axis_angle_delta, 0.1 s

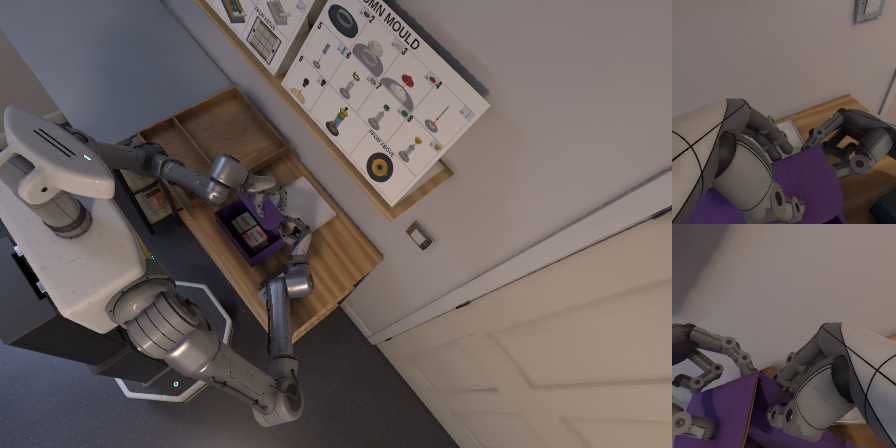R 526 -84 174, -5 96 -26, 100 5 0, 7, tips 15 32 134, 26 55 135, 7 55 135, -12 47 60. L 506 -45 216, -9 -40 -91, -100 5 7, 50, tips 13 -16 134, 26 -82 136, 7 -82 136, -11 -44 71. Base. Camera 127 -466 1400, 39 20 -90, 75 -64 19

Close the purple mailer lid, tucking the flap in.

right position: -0.1 -1.8 0.0; rotation: 0.42 -0.42 0.81 0.1; gripper: 1.0; thumb: 0.0 -0.2 -0.1; index: 0.0 0.4 -0.1; middle: 0.0 0.4 -0.1; ring: 0.0 0.0 0.0
left position: 0.1 0.0 -0.1; rotation: 0.24 -0.96 0.17 0.2; gripper: 4.5; thumb: 0.1 -0.4 0.0; index: 0.0 0.0 -0.1; middle: 0.0 0.0 0.0; ring: 0.0 0.0 0.0
base: 0.0 0.0 0.0
